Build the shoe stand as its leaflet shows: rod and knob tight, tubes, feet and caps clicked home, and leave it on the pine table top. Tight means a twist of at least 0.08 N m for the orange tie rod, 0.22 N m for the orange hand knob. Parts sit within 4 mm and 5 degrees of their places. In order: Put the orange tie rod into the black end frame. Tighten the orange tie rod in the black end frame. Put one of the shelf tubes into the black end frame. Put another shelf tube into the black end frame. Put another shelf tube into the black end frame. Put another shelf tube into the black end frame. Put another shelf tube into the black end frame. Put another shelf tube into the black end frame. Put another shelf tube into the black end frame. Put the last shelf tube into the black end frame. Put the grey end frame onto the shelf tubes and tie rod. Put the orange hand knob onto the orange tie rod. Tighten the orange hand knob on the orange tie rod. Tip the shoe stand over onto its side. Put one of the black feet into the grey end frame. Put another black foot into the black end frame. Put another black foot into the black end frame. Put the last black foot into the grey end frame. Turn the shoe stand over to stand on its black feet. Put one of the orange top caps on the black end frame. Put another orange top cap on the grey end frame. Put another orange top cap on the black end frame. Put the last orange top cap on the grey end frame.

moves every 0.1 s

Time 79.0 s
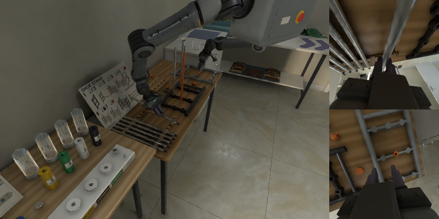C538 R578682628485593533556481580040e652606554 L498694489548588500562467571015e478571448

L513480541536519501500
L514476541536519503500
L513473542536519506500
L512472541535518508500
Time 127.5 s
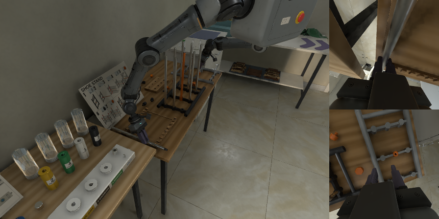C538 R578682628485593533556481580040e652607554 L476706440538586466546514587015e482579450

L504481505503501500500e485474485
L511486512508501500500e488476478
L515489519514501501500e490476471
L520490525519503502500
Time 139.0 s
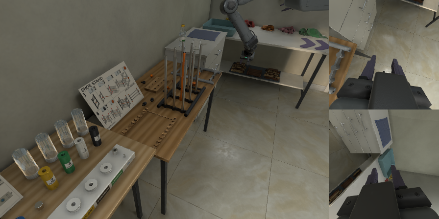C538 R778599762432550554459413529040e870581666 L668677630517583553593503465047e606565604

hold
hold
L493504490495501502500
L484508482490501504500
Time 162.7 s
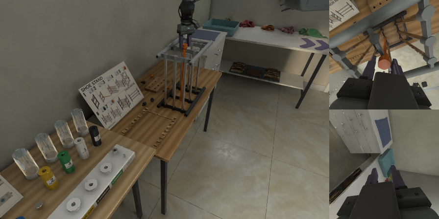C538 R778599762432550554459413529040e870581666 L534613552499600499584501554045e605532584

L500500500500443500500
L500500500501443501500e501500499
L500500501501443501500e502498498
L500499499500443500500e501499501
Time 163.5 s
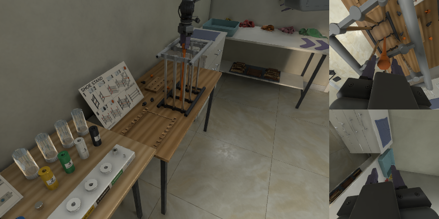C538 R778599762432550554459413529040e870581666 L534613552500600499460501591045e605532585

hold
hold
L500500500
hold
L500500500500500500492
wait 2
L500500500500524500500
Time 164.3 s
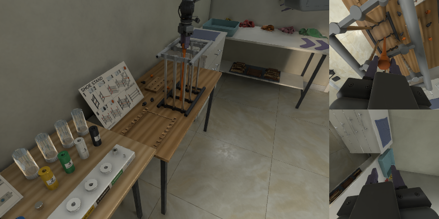C538 R778598762432550554459413529040e870581666 L534613552500600499459501591035e605532585

L500500500500547500500
L500500500500555500500
L500500501500555500500
L500500501500555500500
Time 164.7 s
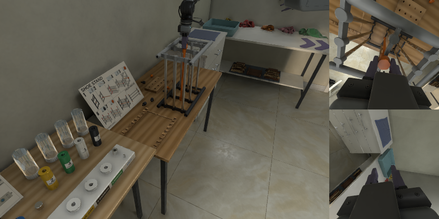C538 R778598762432550554459413529040e870581666 L534613552499600500535501594035e606526581

L500500500500555500500
L500500500500555500500
L500500501500555500500
L500500501500555500500
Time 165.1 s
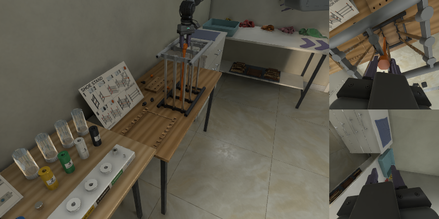C538 R778598762432550554459413529040e870581666 L534613552499600500594501535035e608520580

L501500500500555500500
L501500500500555500500
L500500500500555500500
L500500500500555500500
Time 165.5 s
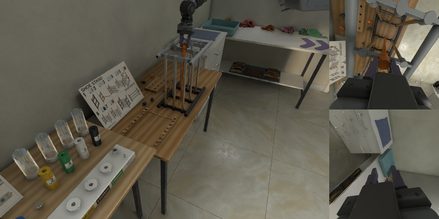C538 R778599762432550554459413529040e870581666 L534613552500600501588501453035e608516581

L501500500500555500500
L501500500500556500500
L500500500500555500500
L500500500500555500500
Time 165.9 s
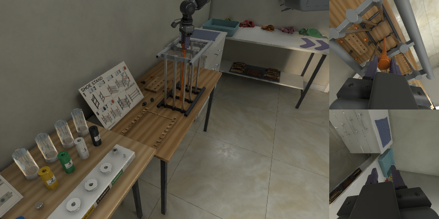C538 R778599762432550554459413529040e870581666 L534613552500600501523501403035e607515583

L500500500500555500500
L500500499500555500500
L500500500500555500500
L500500500500555500500e498504503
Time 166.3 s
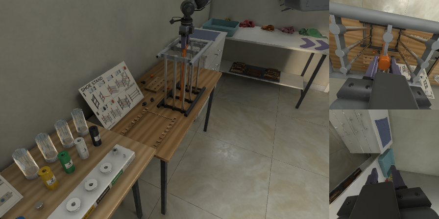C538 R778598762432550554459413529040e870581666 L534613552501600500442501419035e606517585

L500500500500555500510e499501502
L500500500500555500500e500500500
L499500499500551500500e500500501
L500500500500530500500
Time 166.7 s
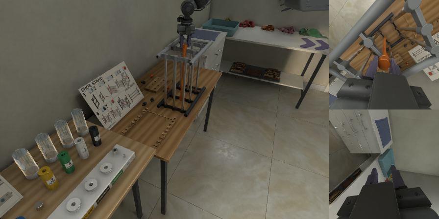C538 R778599762432550554459413529040e870581666 L534613551501600500401501488035e606518585

L500500500500504500500
L500500500500475500500
L500500500500453500500
L500500500500444500500
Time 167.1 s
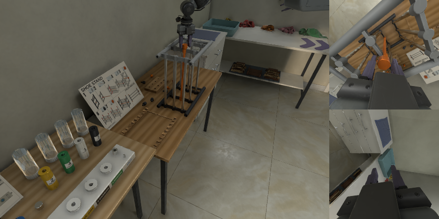C538 R778598762432550554459413529040e870581666 L534613551501600500409501459045e606517585

L500500501500443500500
L501500501500443500500
L500500501500443500500
L500500501500444500500
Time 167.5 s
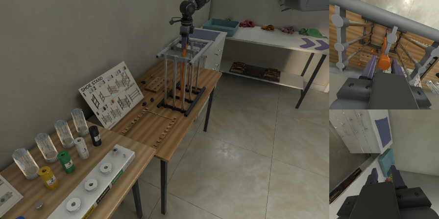C538 R778598762432550554459413529040e870581666 L534613552501600501474501404045e607515582

L500500500499444500500
L499500500499443500500
L499500500500443500500
L500500500500443500500
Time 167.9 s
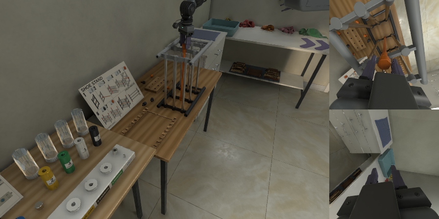C538 R778598762432550554459413529040e870581666 L534613552500600501557501418045e608518580

L500500500500444500500
L499500500500444500500
L499500500500443499500
L499500500500443499500
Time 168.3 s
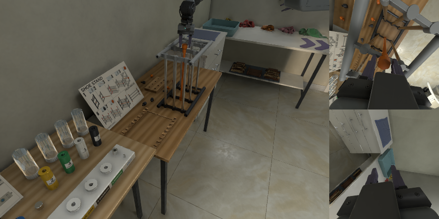C538 R778599762432550554459413529040e870581666 L534613552499600501600501491045e607523580

L499500500500443500500
L500500499500443500500
L500501500500444500500
L500501500500444499500
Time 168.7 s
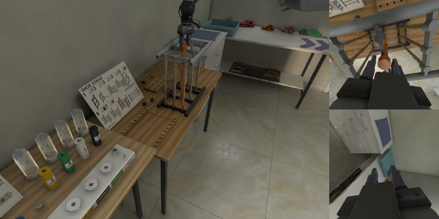C538 R778598762432550554459413529040e870581666 L533613552499600500570501571045e606529582

L500500500500443499500
L500499499499443500500e498504504
L500500499500443500500
L501500499500443500500e500498499
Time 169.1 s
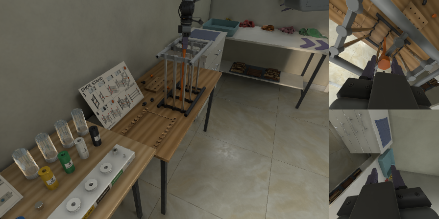C538 R778599762432550554459413529040e870581666 L534613551500600499490501600045e605533585

L501500500500443500500
L500500499500443500500e500501501
L500500500500447500484
L501500500500465500500
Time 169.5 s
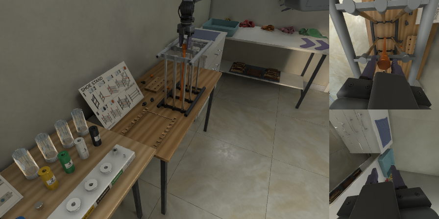C538 R778599762432550554459413529040e870581666 L534613551500600499425501566045e604533585

L500500501500486500500
L500500499500497500500
hold
hold
L500500500500500500493
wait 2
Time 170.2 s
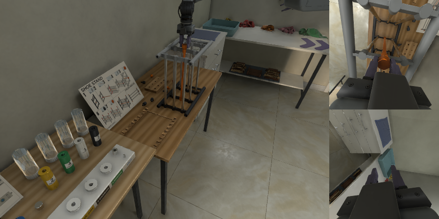C538 R778598762432550554459413529040e870581666 L534613552501600499412501548035e604534586

L500500499500524500500
L499500499500549500500
L499500500500557500500
L500500500500558500500
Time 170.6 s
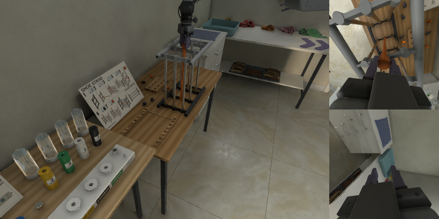C538 R778598762432550554459413529040e870581666 L534613552500600499453501588035e605530584

L500500500500558500500
L500500500500558500500
L499500500500558500500
L500500500500557500500
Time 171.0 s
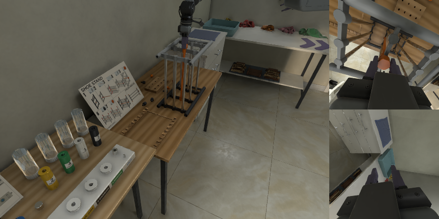C538 R778598762432550554459413529040e870581666 L534613552499600499539501592035e607523580

L500500500500557500500
L500500500500557500500
L500500500500558500500
L500500500500558500500
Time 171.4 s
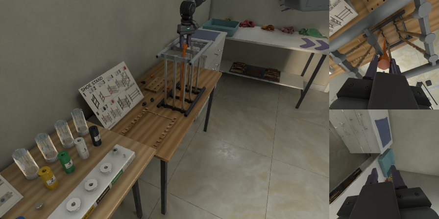C538 R778598762432550554459413529040e870581666 L534613552499600500596501528035e608517580

L500500500500557500500
L500500500500557500500
L500500500500557500500
L500500500500557501500
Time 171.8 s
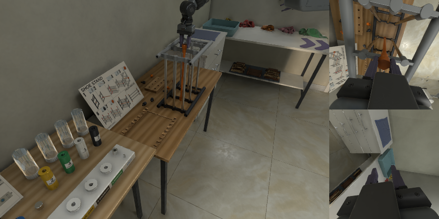C538 R778598762432550554459413529040e870581666 L534613552500600501583501444035e608515582

L500500500500557501500
L500500500499557500500
L499500500500557500500
L500500499500557500500
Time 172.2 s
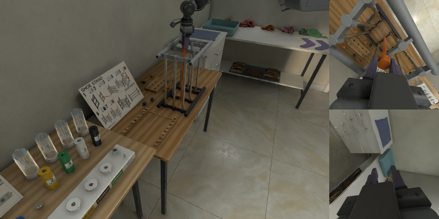C538 R778598762432550554459413529040e870581666 L534613552500600501509501400035e606517584

L500500500500558501500
L500500500500558500500e499502501
L500500500500557500500
L500500500500557500510e500498501
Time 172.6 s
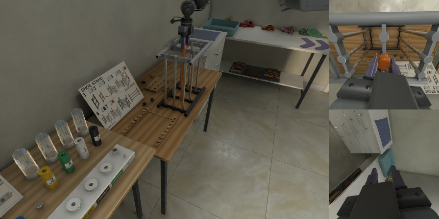C538 R778598762432550554459413529040e870581666 L534613552501600500429501430035e606518585

L500500499500557500500
L500500500500553500500e500498501
L500500500500532500500
L500500500500505500500
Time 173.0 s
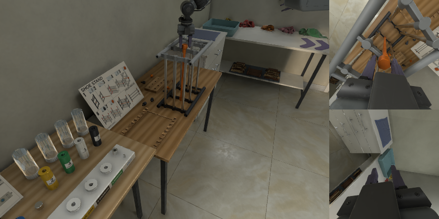C538 R778598762432550554459413529040e870581666 L534613552501600500400501491045e606518585

L500500500500476500500
L500500500500453500500
L500500500500444500500
L500500501500443500500
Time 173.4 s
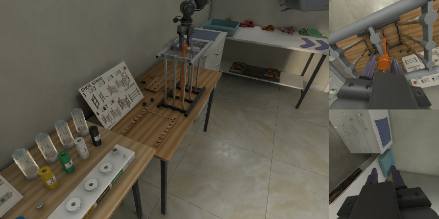C538 R778599762432550554459413529040e870581666 L534613552501600501421501439045e607516584

L500500500500443500500
L500500500500444500500
L500500501500444500500
L499500500500443500500
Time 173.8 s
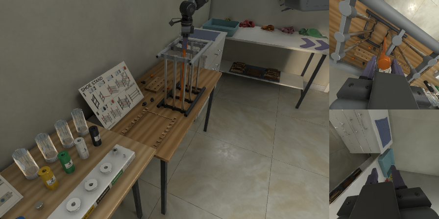C538 R778598762432550554459413529040e870581666 L534613552500600502496502400045e608516581

L499500499499443500500
L500500500499444500500
L500500500500443500500
L499500500500443500500
